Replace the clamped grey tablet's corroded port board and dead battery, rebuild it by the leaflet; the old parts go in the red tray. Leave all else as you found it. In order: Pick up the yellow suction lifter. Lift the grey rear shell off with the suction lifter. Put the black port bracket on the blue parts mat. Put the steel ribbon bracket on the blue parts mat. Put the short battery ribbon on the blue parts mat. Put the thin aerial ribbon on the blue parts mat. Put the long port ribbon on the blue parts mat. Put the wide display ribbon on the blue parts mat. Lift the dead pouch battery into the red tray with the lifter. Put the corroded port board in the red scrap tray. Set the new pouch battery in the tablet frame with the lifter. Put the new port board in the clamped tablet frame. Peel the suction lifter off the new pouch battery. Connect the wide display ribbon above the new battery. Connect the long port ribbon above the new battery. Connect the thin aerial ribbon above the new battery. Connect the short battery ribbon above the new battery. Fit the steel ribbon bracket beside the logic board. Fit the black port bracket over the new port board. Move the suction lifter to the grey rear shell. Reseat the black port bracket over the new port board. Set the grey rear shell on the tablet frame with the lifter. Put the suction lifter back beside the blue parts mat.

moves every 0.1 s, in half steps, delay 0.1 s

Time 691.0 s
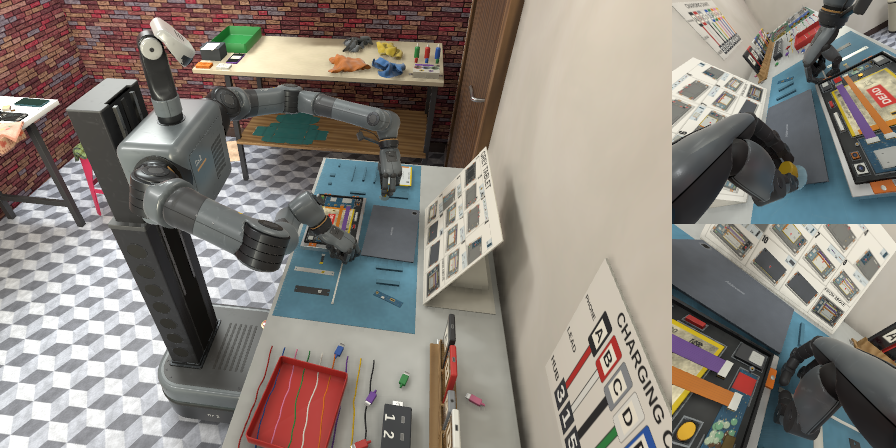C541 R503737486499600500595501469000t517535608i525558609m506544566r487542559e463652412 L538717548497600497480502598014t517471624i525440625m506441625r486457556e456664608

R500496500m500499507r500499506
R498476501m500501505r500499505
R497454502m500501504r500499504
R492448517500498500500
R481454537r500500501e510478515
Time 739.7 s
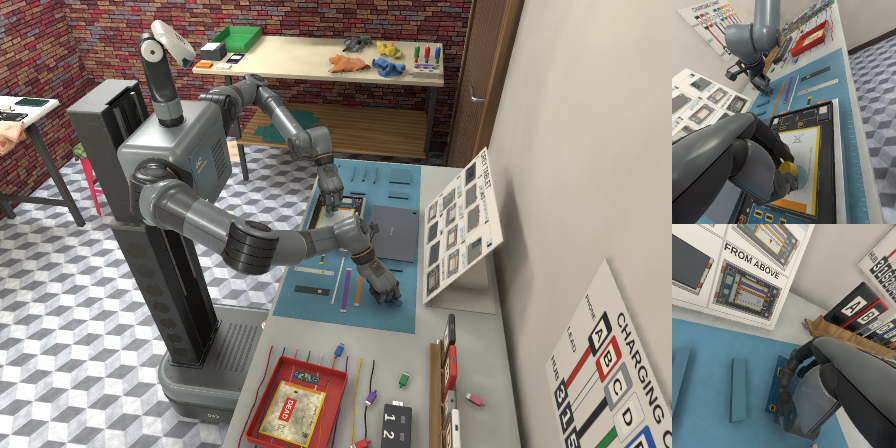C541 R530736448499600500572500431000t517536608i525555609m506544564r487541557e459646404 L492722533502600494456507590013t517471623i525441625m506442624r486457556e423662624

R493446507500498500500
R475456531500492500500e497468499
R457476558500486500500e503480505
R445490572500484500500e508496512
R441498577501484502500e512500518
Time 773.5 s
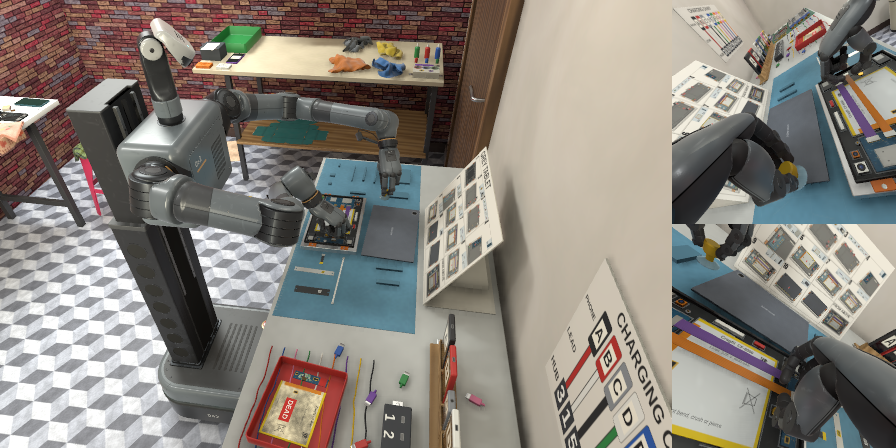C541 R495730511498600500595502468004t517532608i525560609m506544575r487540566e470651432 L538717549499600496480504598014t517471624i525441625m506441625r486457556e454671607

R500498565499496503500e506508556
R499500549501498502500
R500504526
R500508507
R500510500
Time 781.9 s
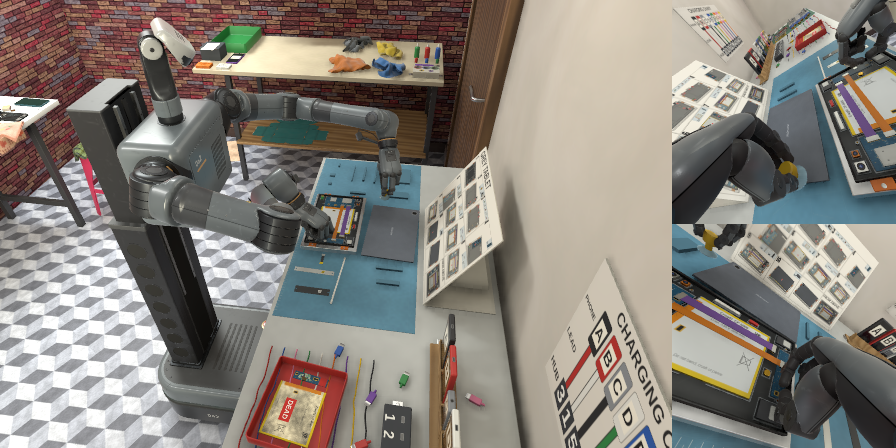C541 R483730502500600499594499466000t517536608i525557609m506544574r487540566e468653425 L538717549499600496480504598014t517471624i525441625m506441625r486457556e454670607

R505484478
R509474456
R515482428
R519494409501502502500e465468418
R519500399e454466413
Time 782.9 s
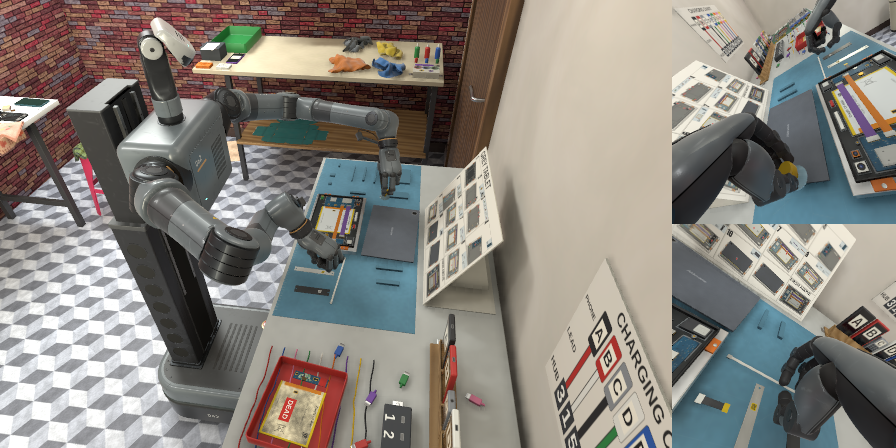C541 R492726462499600500594500465000t517535608i525557609m506544575r487540566e445639389 L538717549499600496480504598014t517471624i525441625m506441625r486457556e454671607

R519510409500502500500
R516524422
R510538453
R503544483e504514499
R502528499e511510505
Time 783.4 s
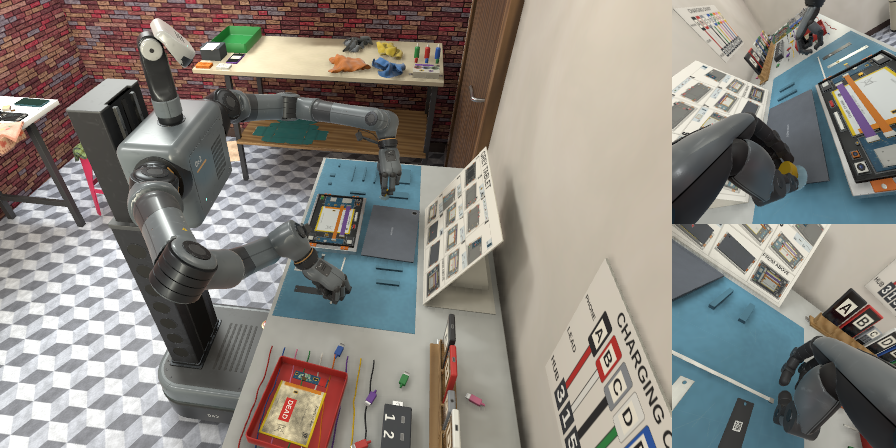C541 R495731443499600500593501464000t517535608i525557609m506544575r487540566e435639381 L538717549499600496480504598014t517471624i525441625m506441625r486457556e454671607

hold
R498500501
hold
hold
hold
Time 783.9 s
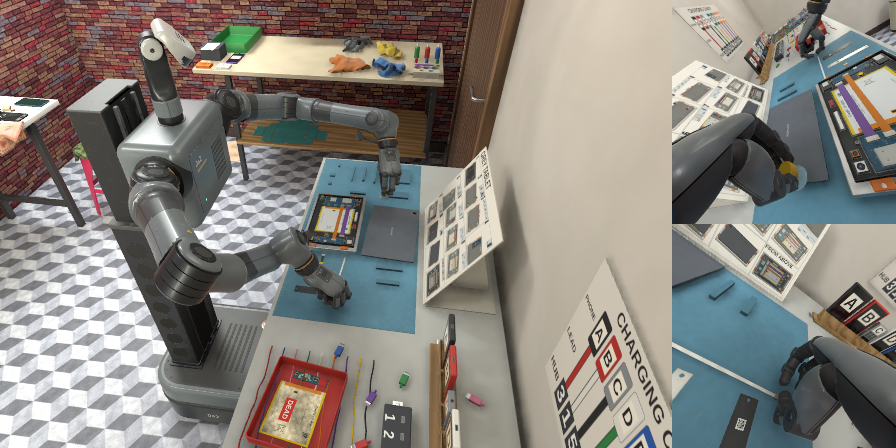C541 R495735443499600500593501464000t517535608i525557609m506544575r487540566e436640382 L538717549499600496480504598014t517471624i525441625m506441625r486457556e454671607

R496508501500506500500
R493514500500510500500
R496516501
R498514501500502500500
R500508500500502500500
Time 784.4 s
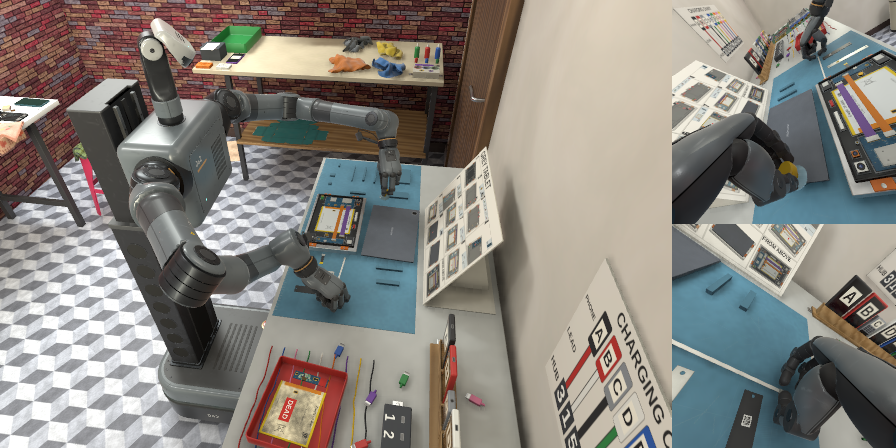C541 R495738443499600500592501460000t517535608i525557609m506544575r487540566e438643383 L538717549499600496480504598014t517471624i525441625m506441625r486457556e454671607

R500504500
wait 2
Rt500502500i500498500
Rt500504500i499496500
hold
Rt500504501i500496501
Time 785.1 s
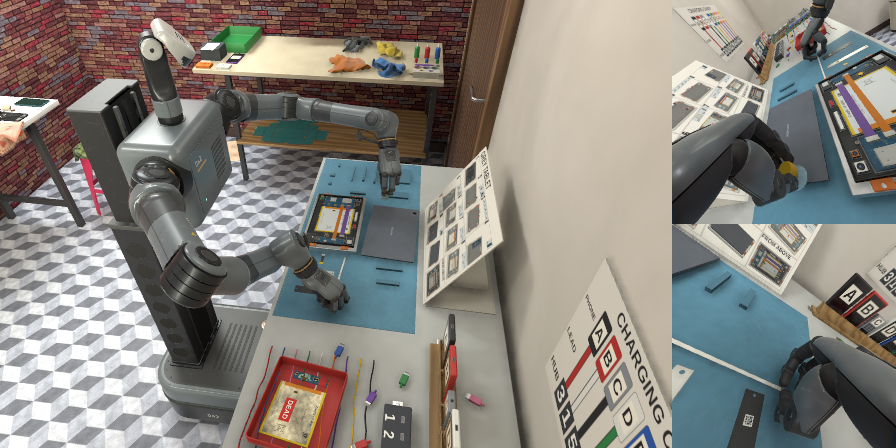C541 R495738443500600500591500459000t517538607i525555609m506544575r487540566e438643383 L538717549499600496480504598014t517471624i525441625m506441625r486457556e454671607

Rt501500500i500499500
Rt501502498i500497498m500500499r500500499
Rt501504497i500495496m500500497r500500497
Rt501505497
Rt501506498m500500497r500500497
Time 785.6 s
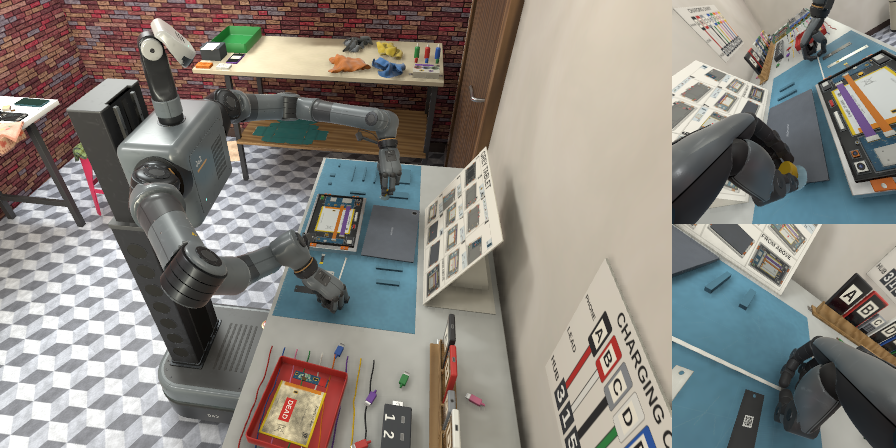C541 R495738443500600500591500459000t517537607i525554609m506544572r487540564e438643383 L538717549499600496480504598014t517471624i525441625m506441625r486457556e454671607

Rm500500497r500500497
Rm500500497r500500497
Rm500500497r500500497
hold
Rm500500497r500501497
R500500500
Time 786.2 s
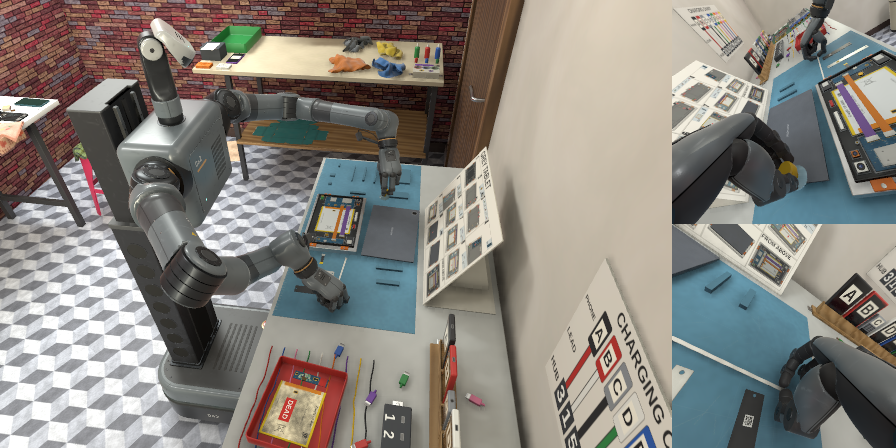C541 R495738443500600500591500459000t517538607i525554609m506544568r487540560e438643383 L538717549499600496480504598014t517471624i525441625m506441625r486457556e454671607

R500496500
R500490500m500500497r500501499
R500480500
R498460501
R497444509i500494497m500501499r500501499
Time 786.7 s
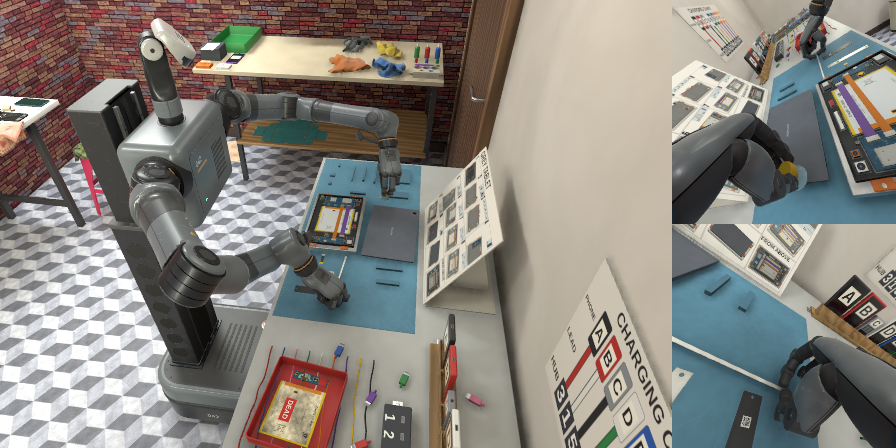C541 R495735443499600500591501459000t517538607i525555609m506544564r487542557e436640382 L538717549499600496480504598014t517471624i525441625m506441625r486457556e454671607

R492452542500498500500e517476511
R488472575
R485488596498496501500
R482498603e575524559
R480500604500496500500e573526567
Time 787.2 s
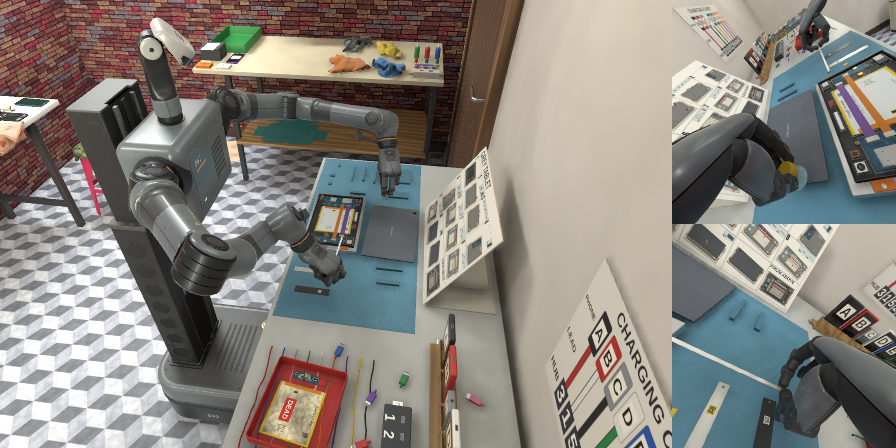C541 R491726460499600500592501462000t517538607i525554609m506545563r486543557e449641392 L538717549499600496480504598014t517471624i525441625m506441625r486457556e454670607

R481500601e569526575
R481500601500496500500e564524582
R482498603500496500500
R481498601500496500500
R481502594500496500500
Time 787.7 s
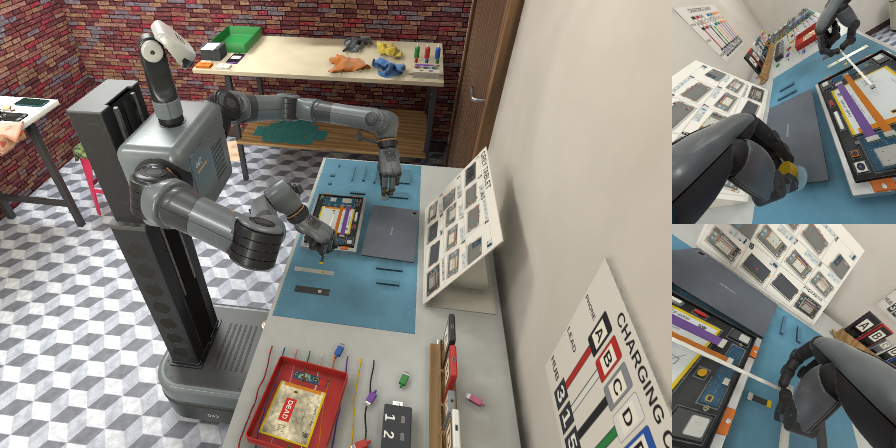C541 R486726489499600499594500465000t517538607i525554609m506545563r486543557e465649414 L538717549499600496480504598014t517471624i525441625m506441625r486457556e454671607

R486516569e524524568 Li498521491
R492524542e512520543
R498518518e504512521
hold
hold
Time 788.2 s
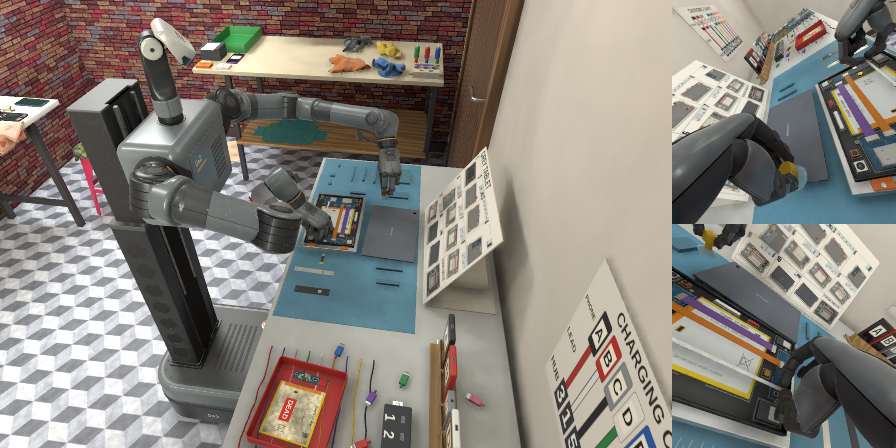C541 R483730503499600499594500466000t517538607i525554609m506545563r486543557e468653425 L538717549499600496480504598014t517471624i525441625m506441625r486457556e454671607

hold
hold
hold
R498504501500498500500
R497510502
R497510499
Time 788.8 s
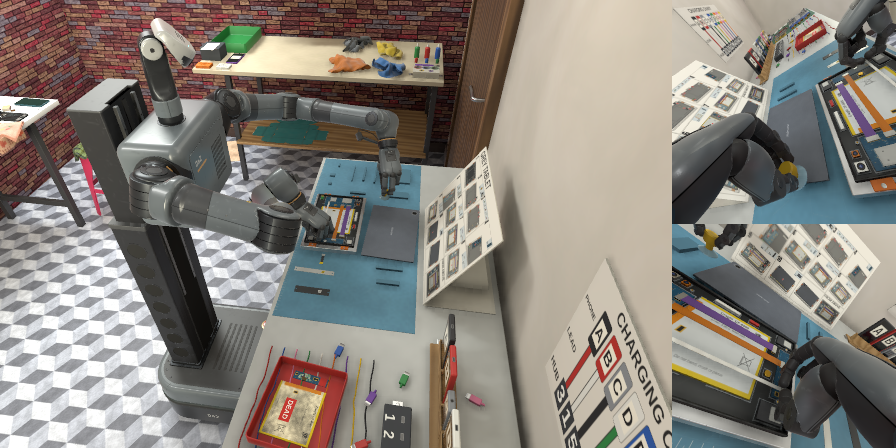C541 R483730503499600499594500467000t517538607i525554609m506545563r486543557e468654425 L538717549499600496480504598014t517471624i525441625m506441625r486457556e454671607

R500506500
R500502500
hold
R500502500
hold
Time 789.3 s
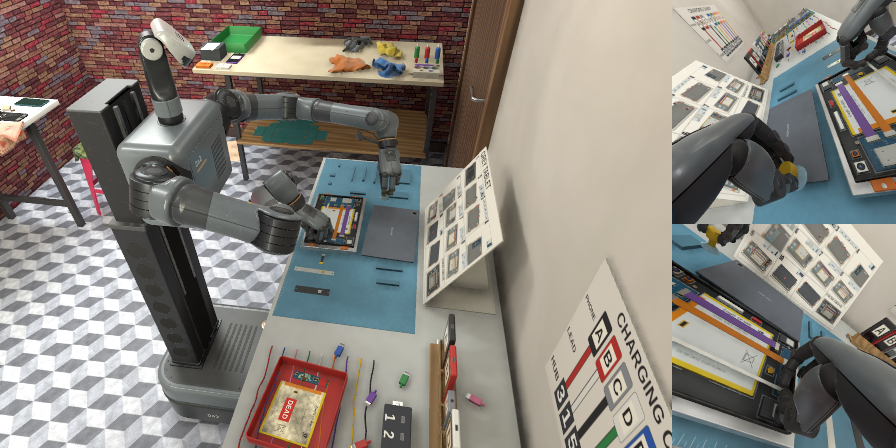C541 R483731503499600499594500467000t517538607i525554609m506545563r486543557e468654425 L538717549499600496480504598014t517471624i525441625m506441625r486457556e454671607

Rt501504498i500496497
Rt500501499i500498499
Rt500499500i500501500
Rt500498500
Rt500497500i500503500
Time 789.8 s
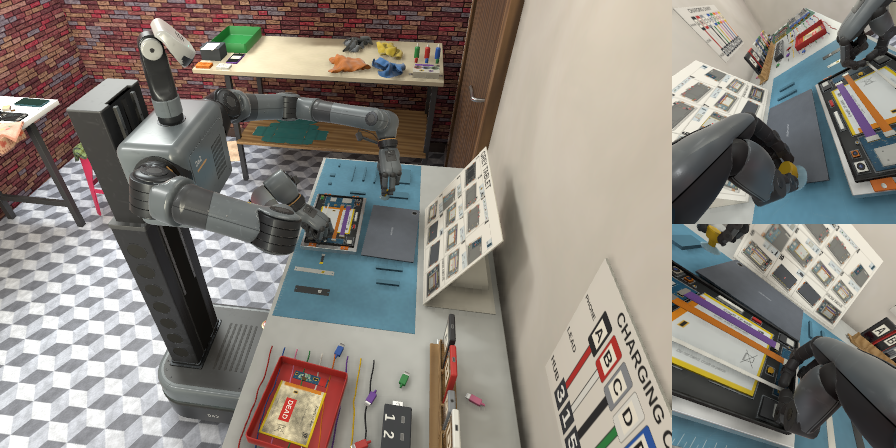C541 R483731503499600499594500467000t517538607i525555609m506545563r486543557e468654425 L538717549499600496480504598014t517471624i525441625m506441625r486457556e454671607

Ri500502500
Rt500498501
R500496500
R501492504t500498501
R500492526501498502500t500500501i500501500m500499502r500499502
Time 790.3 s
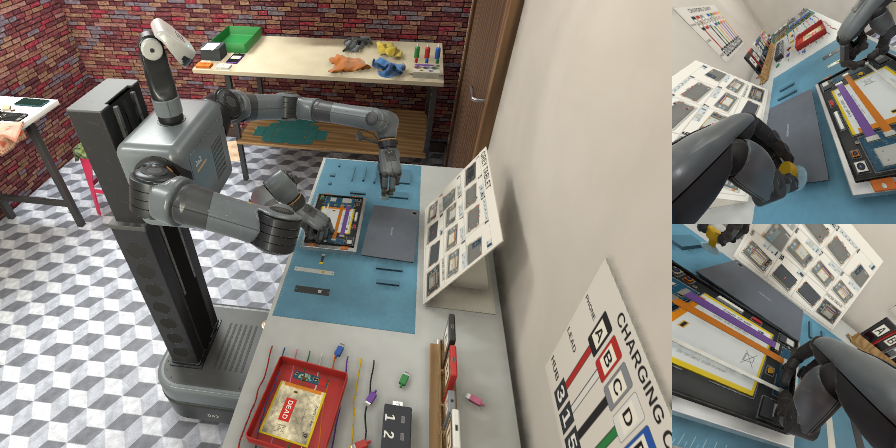C541 R483731503499600499594500467000t517535607i525557609m506545563r486543557e468654426 L538717549499600496480504598014t517471624i525441625m506441625r486457556e454671607

R503496551m500500506r500499505
R505500569501498502500m500500507r500497507e511508560
R505500576502496503500m500500506r500498506e509506564
R503498565m500500505r500499505
R501498549501498502500m500499505
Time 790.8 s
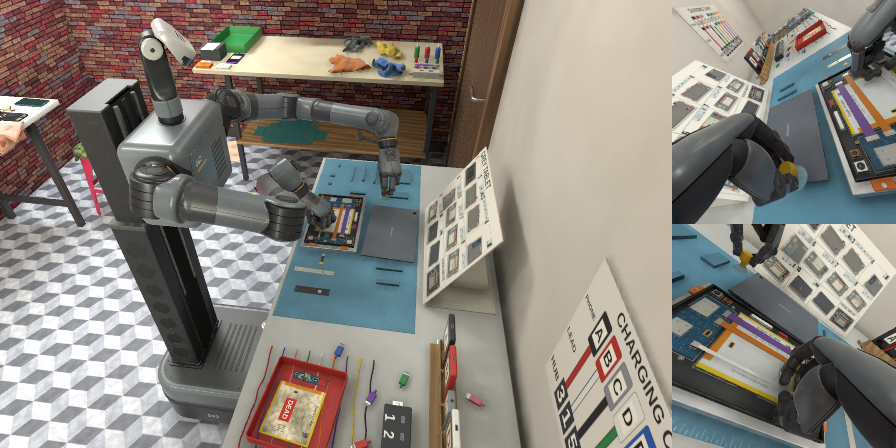C541 R484730520497600500595503469000t517535608i525558609m506544571r487540564e470656440 L538717549499600496480504598014t517471624i525441625m506441625r486457556e454671607

R502504525
R502508506r500500501
R499510498
R499510498r500500501
R499510498
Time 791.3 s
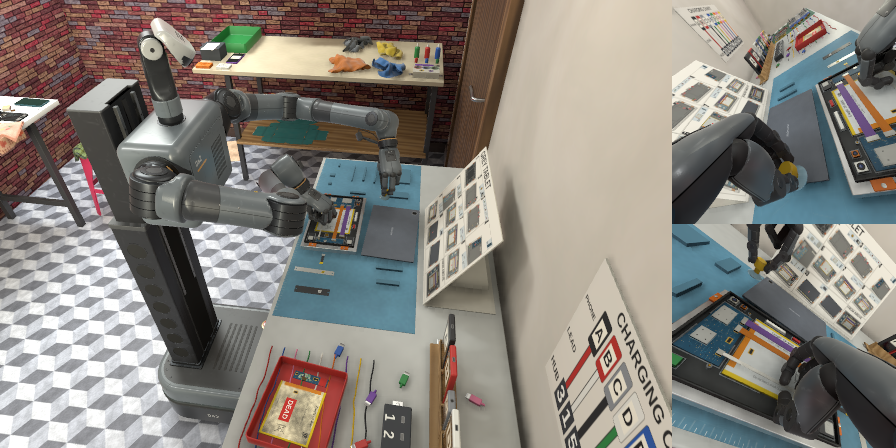C541 R484732523497600501595503470000t517535608i525557608m506543575r487540566e470658443 L538717549499600496480504598014t517471624i525441625m506441625r486457556e454671607

R497510499
hold
R497508499
R497500499i500501502
R498490497t500499499
R499476484
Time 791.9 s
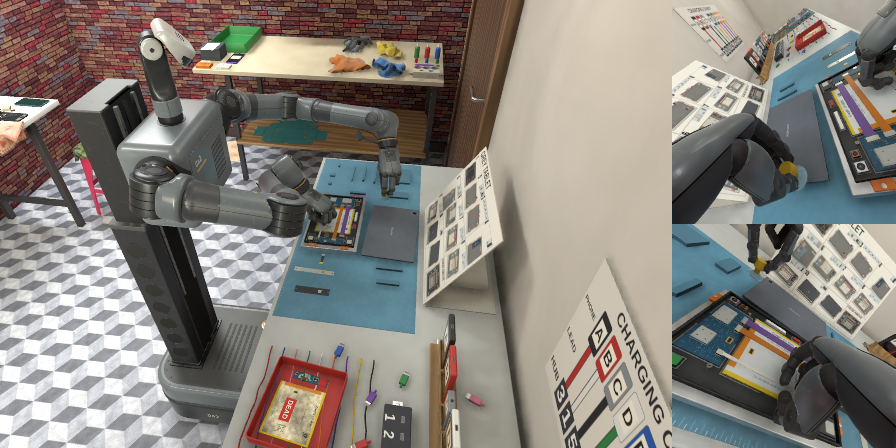C541 R484731523496600501595504470000t517535608i525558609m506543575r487540567e470658443 L538717549499600496480504598014t517471624i525441625m506441625r486457556e454671607

R502464467t500500499e503474465
R502474438i500499499e499474443
R503490417499498498500e491478422
R503500407t500500501e484480415
R503500407499500498500e479476413
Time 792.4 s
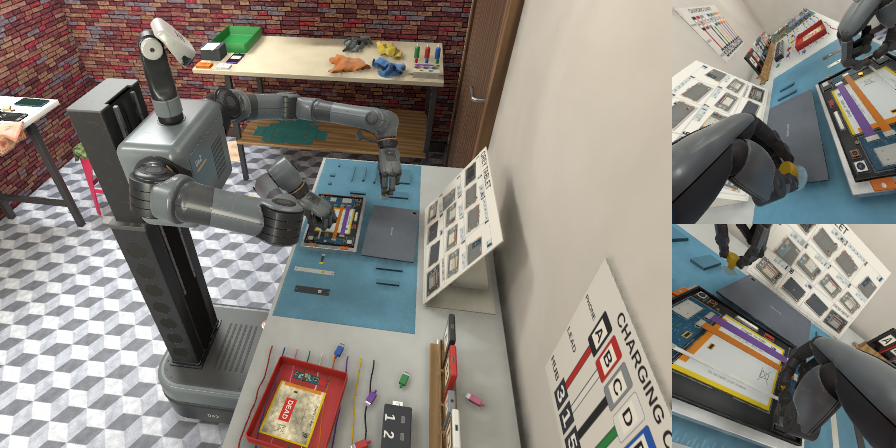C541 R485726506497600501596503471000t517535607i525557609m506543575r487540567e469652426 L538717549499600496480504598014t517471624i525441625m506441625r486457556e454670607

R503500407499500498500e471476413
R503502410499498498500e464478413
R502514420499498498500e463488426
R504528433499500498500e468496444
R502538460
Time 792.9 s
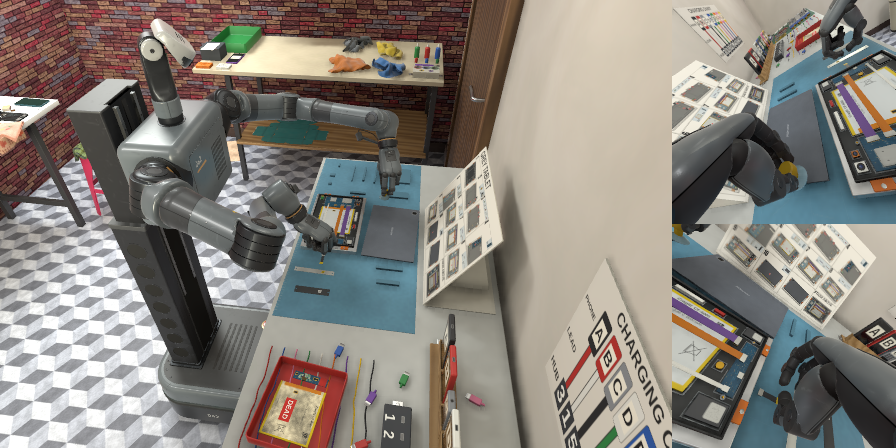C541 R486729483499600500596501471000t517535608i525557609m506543575r487540567e460647405 L538717549499600496480504598014t517471624i525441625m506441625r486457556e454671607

R501542487
R500528500
hold
hold
hold
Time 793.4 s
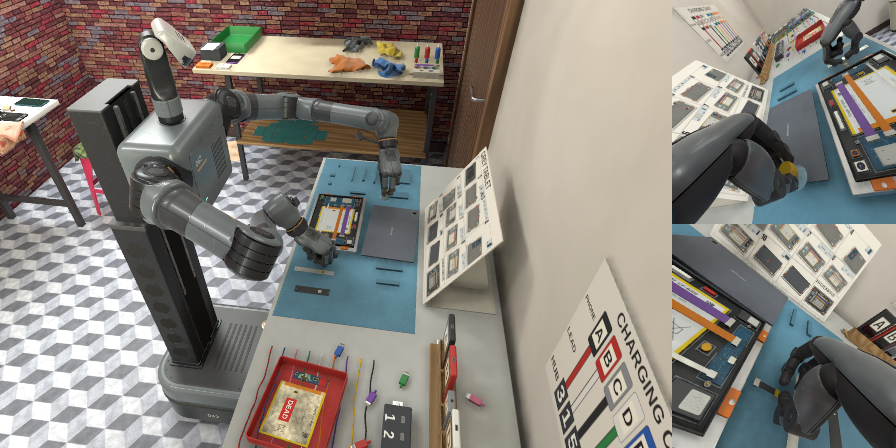C541 R486735481499600500596501471000t517535608i525557609m506543575r487540567e459651405 L538717549499600496480504598014t517471624i525441625m506441625r486457556e454671607

hold
R498506501499506498500t500498500i500503500
R497510502499510498500
R498512501
R499512498500502500500
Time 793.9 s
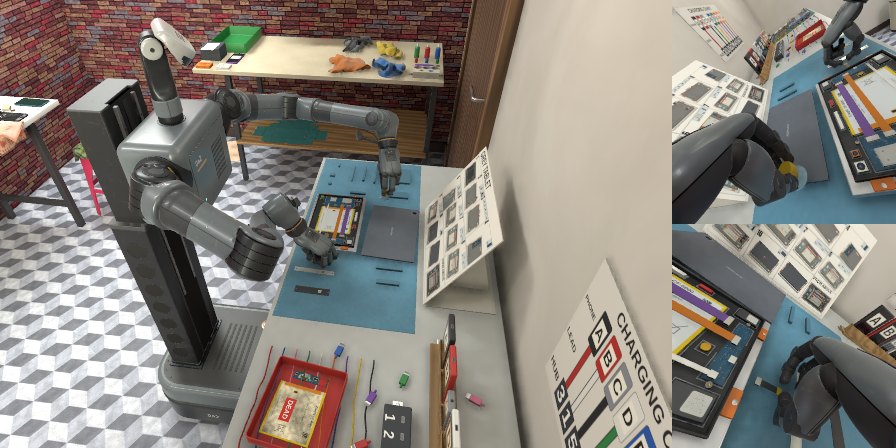C541 R486737481500600500594500467002t517533608i525560609m506543575r487540567e460653406 L538717549499600496480504598014t517471624i525441625m506441625r486457556e454671607

R499508498
R500504500
hold
R500502500
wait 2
Rt501503500i500497500
Rt500505500i499495500
hold
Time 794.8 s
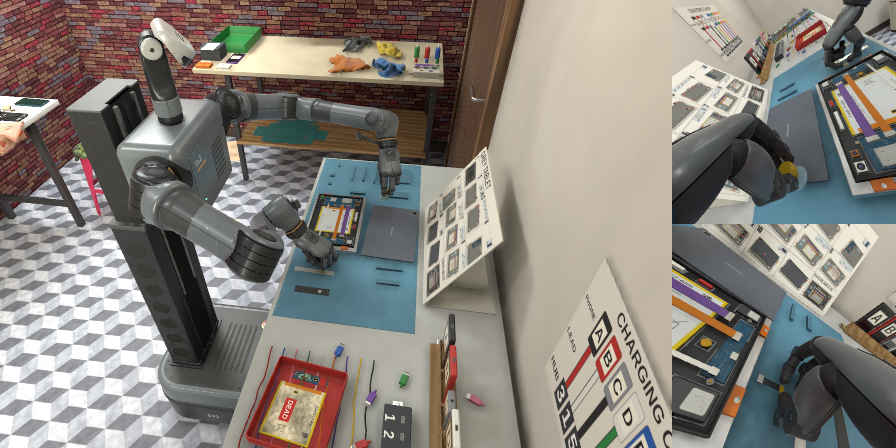C541 R486738481500600500594500467000t517534607i525559609m506543575r487540567e460654406 L538717549499600496480504598014t517471624i525441625m506441625r486457556e454671607

Rt500504500i500495500
Rt500499499i500499499
Rt501502498i500497498m500500499r500500499
Rt501504497i500495496m500500497r500500497
Rt501506497
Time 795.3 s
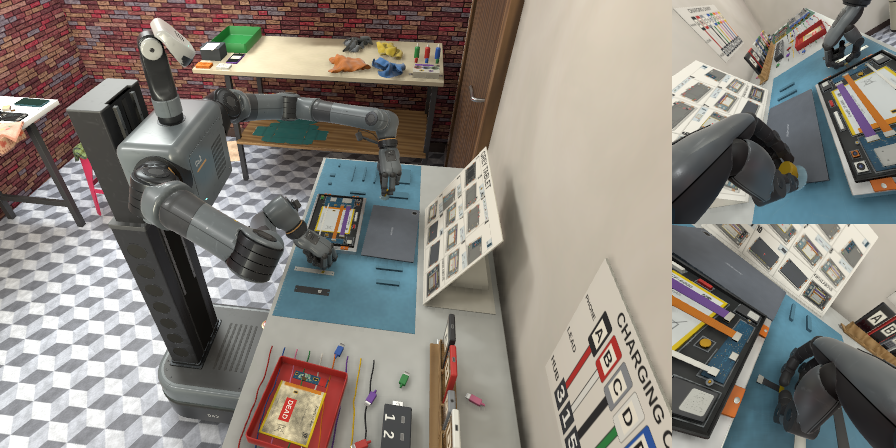C541 R486738481500600500594500467000t517536607i525556609m506543574r487540566e460654406 L538717549499600496480504598014t517471624i525441625m506441625r486457556e454671607

Rt501506498m500500497r500500497
Rm500500497r500500497
Rm500500497r500500497
Ri500494497m500500497r500500497
hold
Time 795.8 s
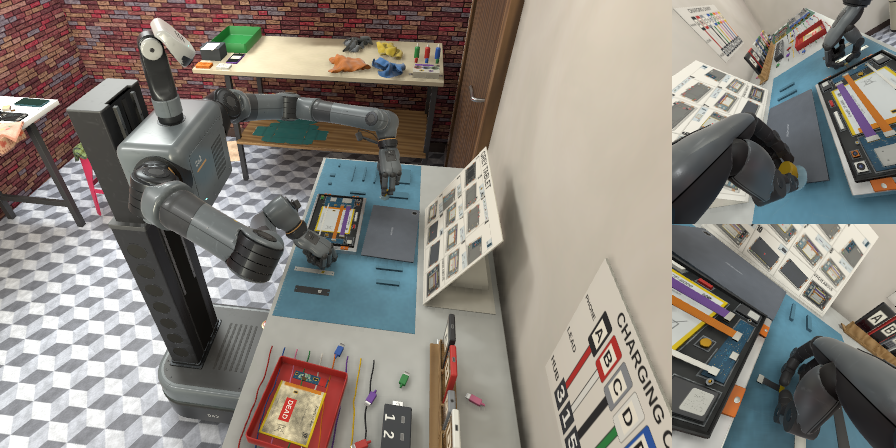C541 R486738481500600500594500467000t517536607i525556609m506544569r487540561e460654406 L538717549499600496480504598014t517471624i525441625m506441625r486457556e454671607

R500500500m500500497r500500497
R500498500
R500494500
R500488500m500500497r500501499
R500482500e502484499
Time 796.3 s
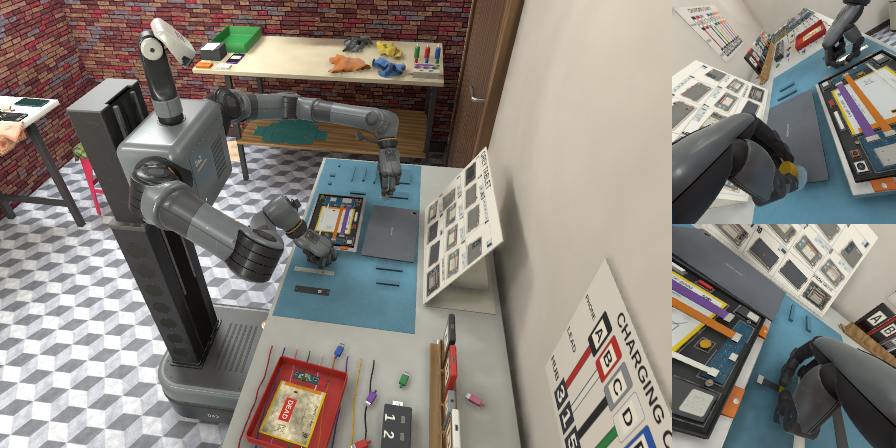C541 R486737481500600500594500467000t517536608i525556609m506544566r487540558e460653406 L538717549499600496480504598014t517471624i525441625m506441625r486457556e454671607

R498462501e502474499
R500446507t501506497m500501499r500501499e502472499
R507454539e518484527
R511472572e533502557
R516488590500498500500e539510580
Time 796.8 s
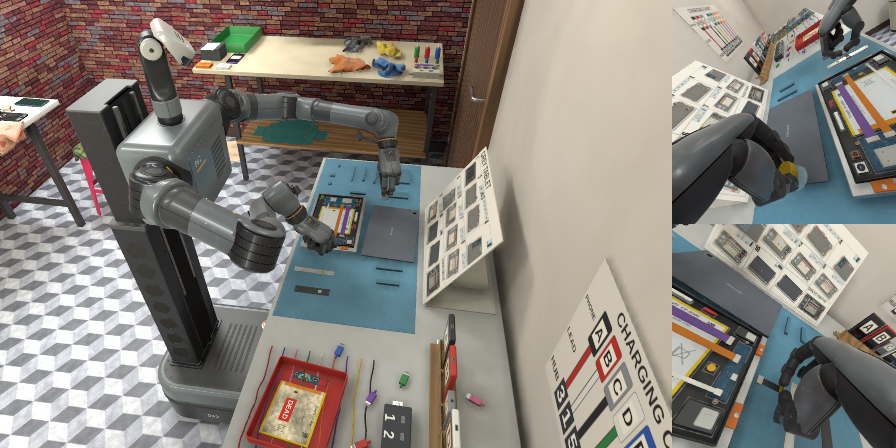C541 R487726489500600500594500467000t517536608i525556609m506545563r487542557e464649412 L538717549499600496480504598014t517471624i525441625m506441625r486457556e454671607

R515496595
R515498598500498500500
R515500595e521518589
R516500597e515514591
R516500597502498499500e508512588
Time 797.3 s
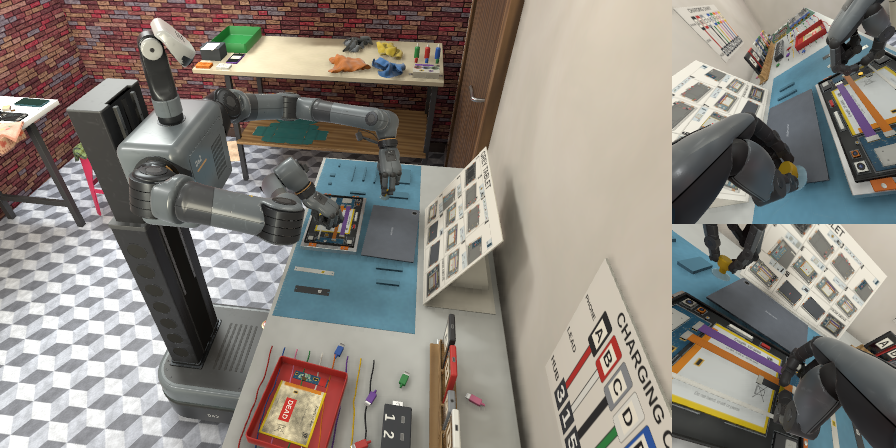C541 R491726516500600499595500468000t517536608i525556609m506545563r487542557e471653437 L538717549499600496480504598014t517471624i525441625m506441625r486457556e454670607

R515500595e502508587
R512502588500498500500
R509512564
R504524536502498499500
R503518512
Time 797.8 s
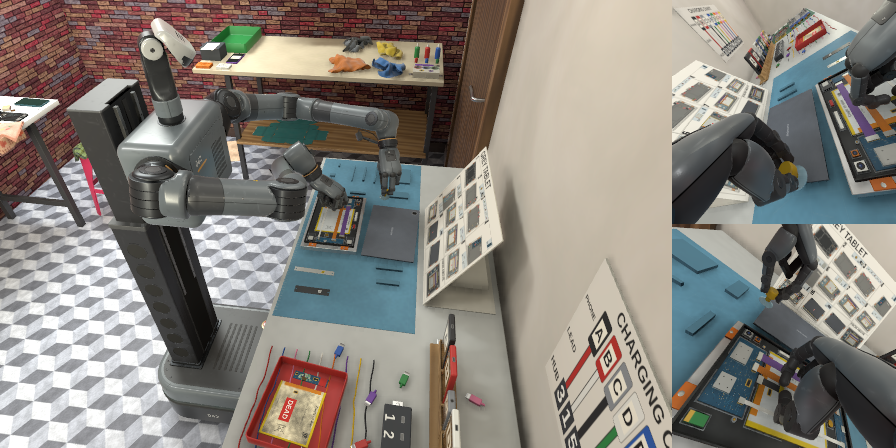C541 R494729536500600499595500469000t517536608i525556609m506545563r487542557e470657456 L538717549499600496480504598014t517471624i525441625m506441625r486457556e454671607

hold
hold
hold
R500506500498502501500
R500510500495502503500
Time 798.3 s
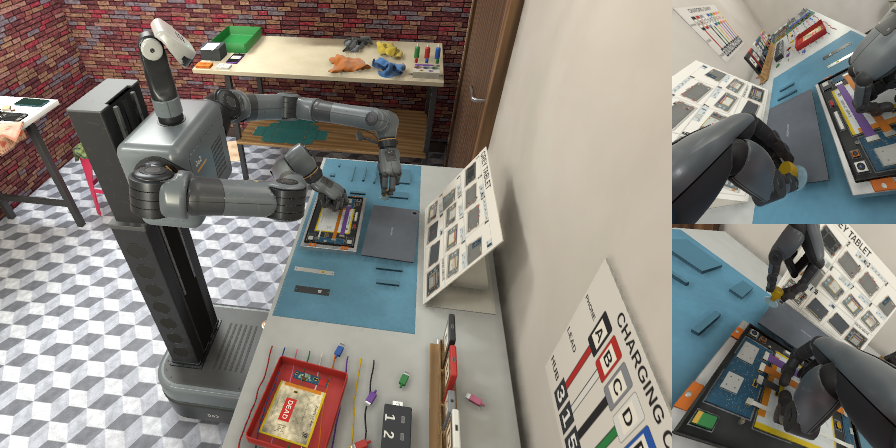C541 R495730537500600499595500469000t517536608i525556609m506545563r487542557e469658456 L538717549499600496480504598014t517471624i525441625m506441625r486457556e454671607

R500510500
R500506500
hold
hold
R500500500t501505497i500496498r500501500
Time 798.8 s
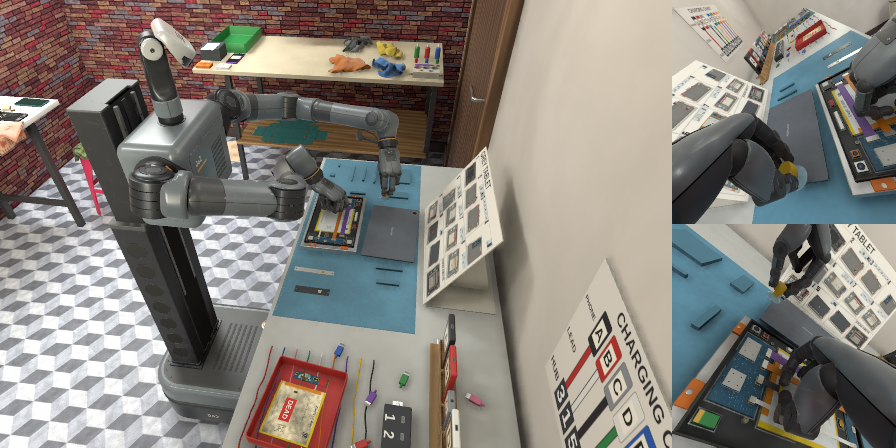C541 R495732537498600497595501469000t517536608i525556609m506545563r487542557e469658457 L538717549499600496480504598014t517471624i525441625m506441625r486457556e454671607

Rt500502499i500499499
Rt500499500i500501500r500499500
Rt500498500r500499500
Ri500502500
Ri500502500m500499503r500499503
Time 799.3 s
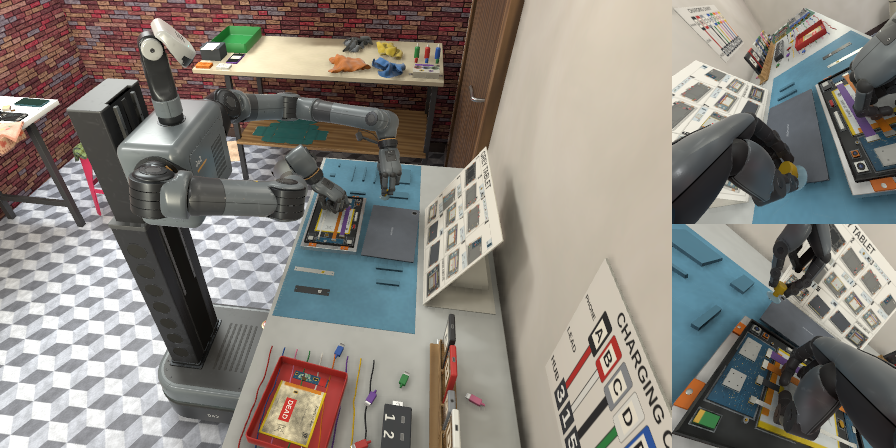C541 R495732537498600497595501469000t517535607i525557609m506545563r487541557e469658458 L538717549499600496480504598014t517471624i525441625m506441625r486457556e454671607

Rt500499500m500499507r500499505
R499494498m500499509r500499507
R498490501m500500506r500499506
R492492513502500503500m500500505r500500505
R484496523505500504500
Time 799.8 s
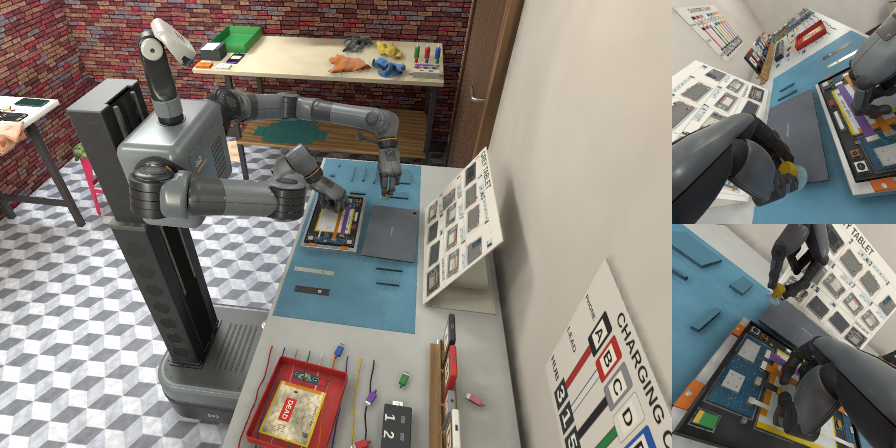C541 R494730538498600498595502469001t517534607i525558609m506543572r487540565e469658458 L538717549499600496480504598014t517471624i525441625m506441625r486457556e454671607

R488504518504500502500
R496508508
R498510501
R499510498
R499508498
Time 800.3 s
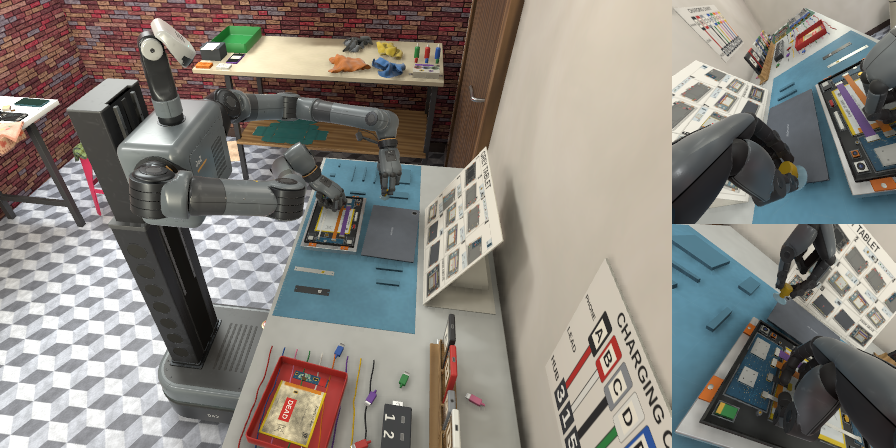C541 R492732540497600500595503469000t517534607i525558608m506543574r487540566e468659459 L538717549499600496480504598014t517471624i525441625m506441625r486457556e454671607

R499508498i500501501
hold
hold
R499500498i500501502
R499490498499498503500i500502502e503490493
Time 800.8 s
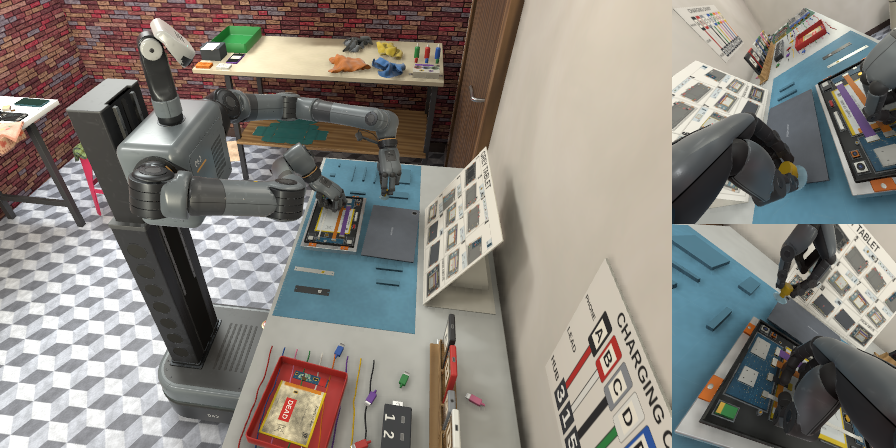C541 R492732540497600500595503469001t517534607i525558608m506543574r487540566e468660459 L538717549499600496480504598014t517471624i525441625m506441625r486457556e454671607

R498474487500496500500e508480483
R496464476500492500500i500501500e511474469
R495474467500480500500i500499499
R493490461500468500500
R492498452500464500500
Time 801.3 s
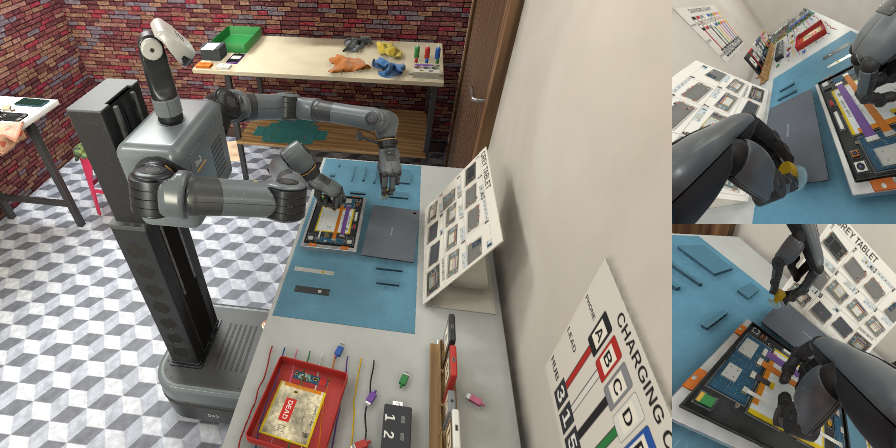C541 R491726533497600500599503484001t517534607i525559609m506543574r487540566e471654449 L538717549499600496480504598014t517471624i525441625m506441625r486457556e454671607

R491500446500464500500
R490500444502464499500
R490500444500462500500e492470423
R490500444500462500500
R492500445500464500500
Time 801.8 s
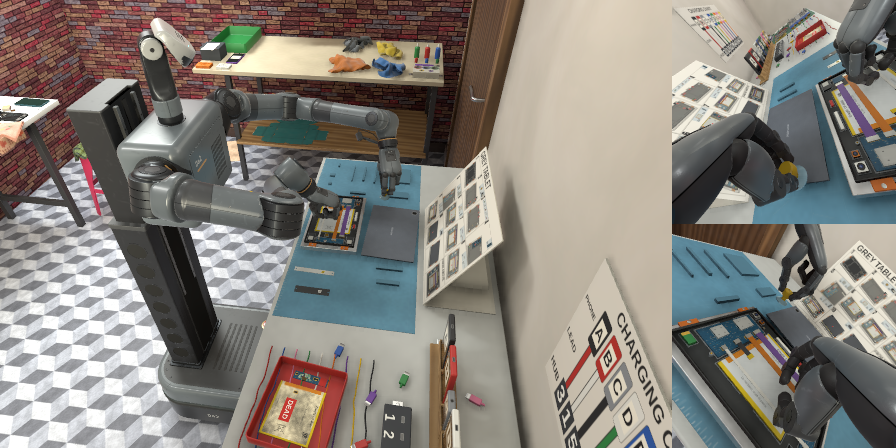C541 R489726518498600499598502520001t517534607i525559609m506543574r487540566e469647427 L538717549499600496480504598014t517471624i525441625m506441625r486457556e454670607

R492502445501464502500
R491500446501464502500
R491500446500464500500e468476430
R491500443502464499500e463468433
R491500443502464499500e459470438
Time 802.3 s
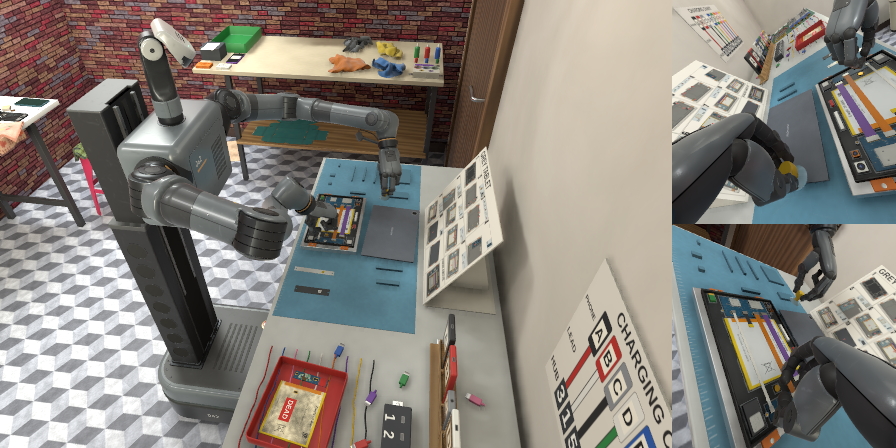C541 R486726503498600499585502552001t517534607i525559609m506543574r487540566e461641407 L538717549499600496480504598014t517471624i525441625m506441625r486457556e454671607

R491500446500464500500
R491500446500464500500
R492500445500464500500
R491500446500464500500
R490500444500464500500
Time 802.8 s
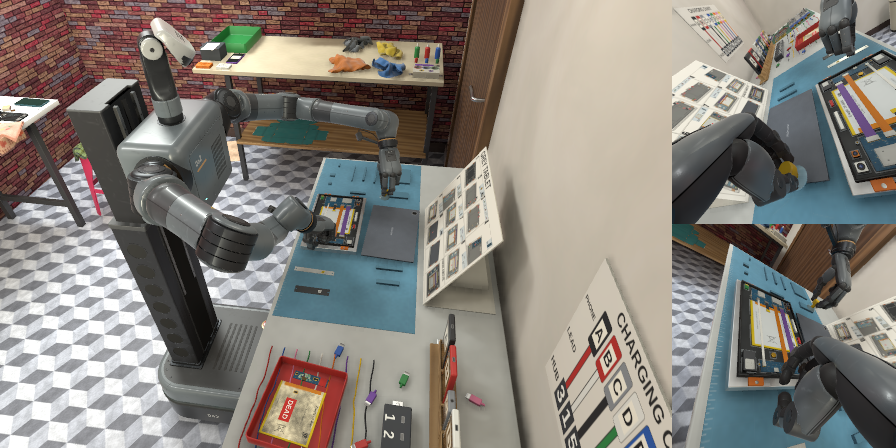C541 R484726488500600499562501578001t517534607i525559609m506543574r487540566e449633393 L538717549499600496480504598014t517471624i525441625m506441625r486457556e454671607

R491500446501464502500
R493502449501464502500
R496510457500470500500
R494522466500476500500
R496538479498486501500
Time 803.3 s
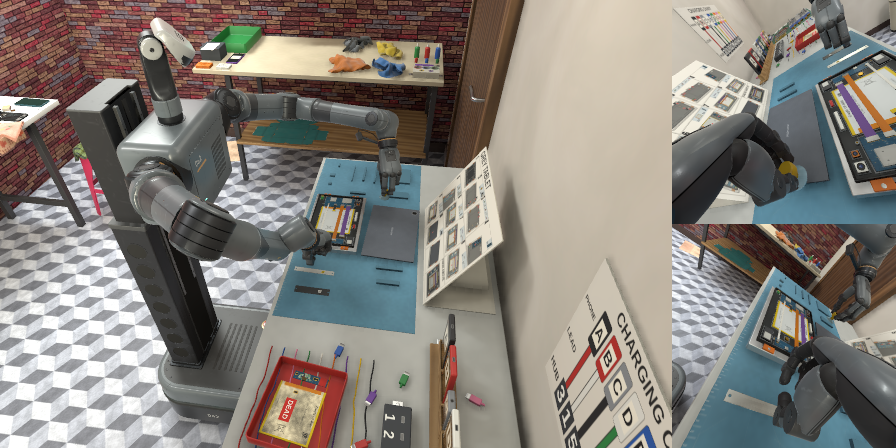C541 R482727476500600500538500593001t517534607i525559609m506543574r487540566e444623391 L538717549499600496480504598014t517471624i525441625m506441625r486457556e454671607

R500546493
R501532497
hold
R498500501
hold
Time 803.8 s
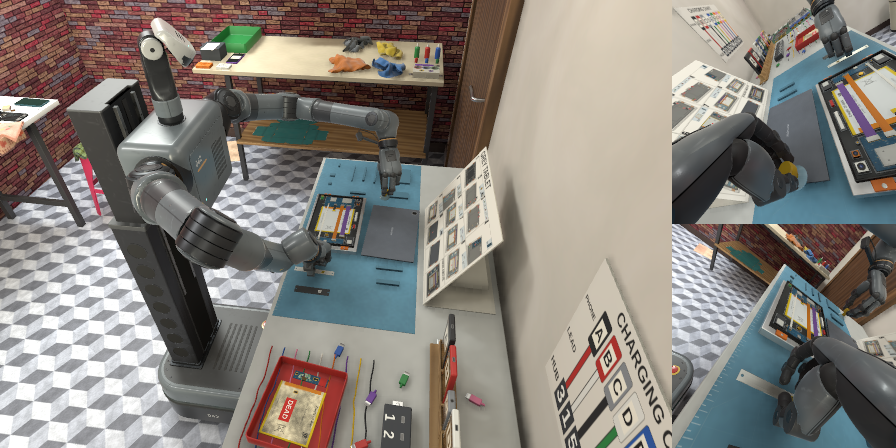C541 R482735474500600500534500594001t517534607i525559609m506543574r487540566e446628391 L538717549499600496480504598014t517471624i525441625m506441625r486457556e454670607

Rt500497500i500503500
R501506502
R501512504502500499500
R499514503
R500512500
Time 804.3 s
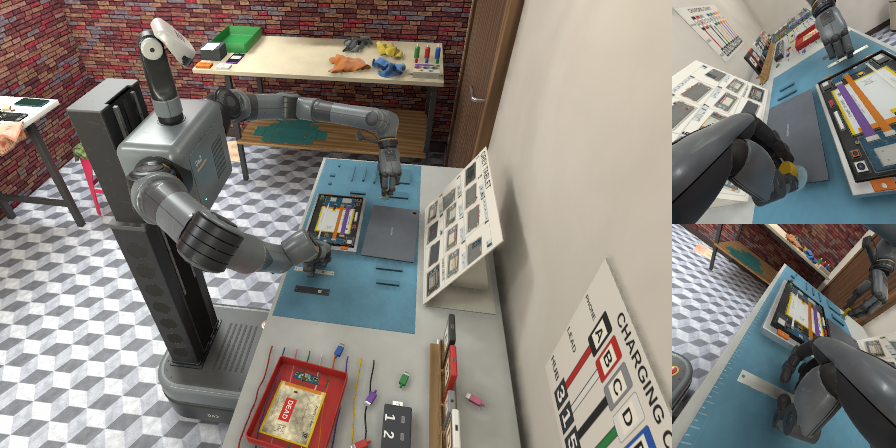C541 R482737475500600500534500594005t517531608i525562609m506543574r487540566e446631390 L538717549499600496480504598014t517471624i525441625m506441625r486457556e454670607

R500508500
R500504500
hold
hold
Rt500506500i499495500
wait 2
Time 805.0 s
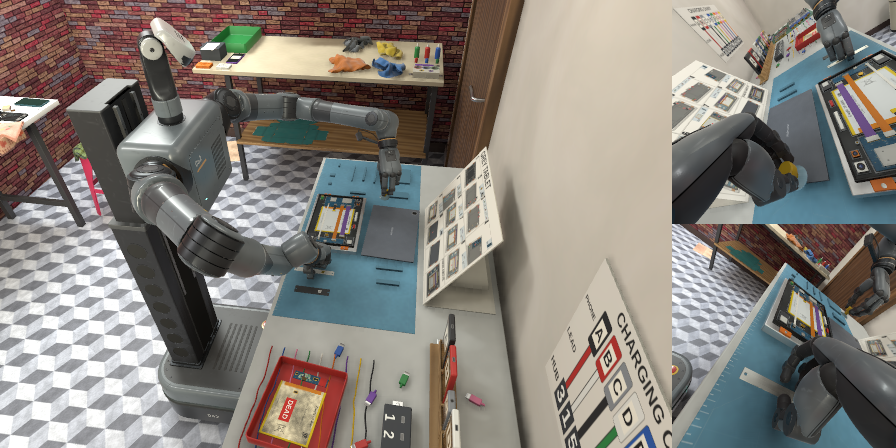C541 R482738475500600500534500594002t517533607i525560609m506543574r487540566e446632390 L538717549499600496480504598014t517471624i525441625m506441625r486457556e454670607

Rt501500499i500499499
Rt501503498i500497498m500500499r500500499
Rt501504498i500496497m500500497r500500497
hold
Rm500500497r500500497
